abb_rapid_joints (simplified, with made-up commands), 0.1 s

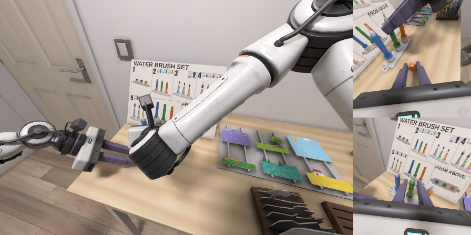R joints 118 7 -117 121 -130 87 126, 512 -28 965, 86 -8 -50, -9 -100 0, 33. L joints 90 54 -104 104 -49 42 -62, 457 73 872, 3 -77 -64, -100 -5 0, 30. Torso joints 289. Base. Head -12 38. Camera 154 -18 1270, 77 -16 -62, -21 -98 0
T_ROB_R: MoveAbsJ [118.2,7.2,-116.7,121.2,-130.0,87.4,126.5], v10, fine, tool0;
T_ROB_R: g_MoveTo 32.5;
T_ROB_L: MoveAbsJ [90.0,54.5,-103.8,104.3,-49.2,41.9,-61.8], v10, fine, tool0;
T_ROB_L: g_MoveTo 29.9;
Set_torso [288.5];
Set_base [0.0,0.0,0.0];
Set_head [-11.9,38.0];

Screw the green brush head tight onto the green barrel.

T_ROB_R: MoveAbsJ [118.5,8.9,-116.5,122.0,-130.3,85.5,125.0], v80, fine, tool0;
T_ROB_L: MoveAbsJ [90.3,54.7,-103.7,104.4,-49.2,42.2,-61.5], v20, fine, tool0;
Set_base [-0.1,0.0,0.0];
